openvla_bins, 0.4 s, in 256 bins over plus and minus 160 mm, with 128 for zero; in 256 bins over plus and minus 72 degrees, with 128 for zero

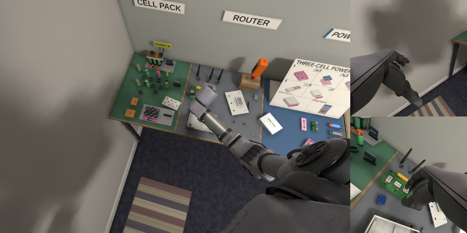R 148 -109 926, -1 39 92, 31 -87 38, 26, tips 15 26 124, 22 67 125, 5 68 125, -11 40 66, -27 38 59. L -243 458 564, 1 7 100, 92 38 -3, 96, tips 15 12 123, 26 -105 124, 5 -106 125, -16 -106 122, -40 -102 103. Base. Camera 909, 0 -36 -93

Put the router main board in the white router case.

130 106 138 128 128 128 66 128 129 128 128 127 128 128 128 128 128 128 128 128 128 128 128 128 128 128 128 128 255 128 128 128 128 128 128 128 128 128 128 128 128 128 128 128 128 128 128
